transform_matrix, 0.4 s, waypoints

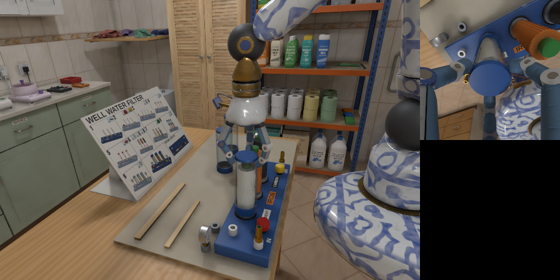R 395 78 1013, -1 -1 -100, -82 -57 1, 54, tips 0 -34 146, 30 18 147, -32 18 146. Base. Camera 259 619 1308, 35 -84 -41, -93 -37 -4
matrix: 0.566 -0.824 -0.010 0.395 -0.824 -0.566 -0.006 0.078 -0.001 0.011 -1.000 1.013; gripper: 0.054; thumb: 0.000 -0.034 0.146; index: 0.030 0.018 0.147; middle: -0.032 0.018 0.146
base: 0.000 0.000 0.000

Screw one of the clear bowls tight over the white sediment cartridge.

matrix: 0.909 -0.417 -0.009 0.394 -0.417 -0.909 -0.004 0.077 -0.007 0.007 -1.000 1.017; gripper: 0.060; thumb: 0.000 -0.037 0.146; index: 0.033 0.019 0.147; middle: -0.033 0.019 0.146
